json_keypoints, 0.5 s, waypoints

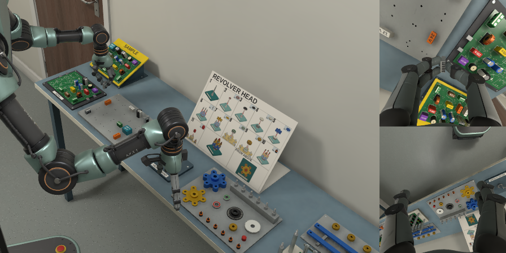R 509 -358 243, 0 0 -100, 0 100 0, 126, tips 0 -75 146, 12 74 147, -12 74 147. L 445 454 78, 3 -2 -100, -82 57 -4, 4, tips 0 12 145, 12 -10 146, -12 -10 146. Base. Camera 229 -1244 1245, 27 72 -64, 95 -30 6
{"right": {"points": [509.0, -357.9, 363.5, 508.8, -430.8, 243.4, 508.7, -284.7, 243.5], "thumb": [0.0, -74.9, 145.6], "index": [11.5, 73.6, 146.7], "middle": [-11.5, 73.6, 146.7]}, "left": {"points": [441.0, 455.9, 198.3, 434.7, 460.9, 78.0, 454.8, 447.1, 78.9], "thumb": [0.0, 11.6, 144.9], "index": [11.5, -10.3, 146.3], "middle": [-11.5, -9.6, 146.5]}, "base": [0.0, 0.0, 0.000]}

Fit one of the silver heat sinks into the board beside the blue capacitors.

{"right": {"points": [509.2, -358.0, 363.4, 509.1, -430.9, 243.3, 509.0, -284.8, 243.4]}, "left": {"points": [348.6, 556.7, 198.4, 341.6, 556.0, 78.2, 361.5, 558.0, 78.7], "thumb": [0.0, 3.3, 141.2], "index": [11.5, -3.3, 143.6], "middle": [-11.5, -3.3, 143.8]}, "base": [-0.1, -0.2, -0.001]}
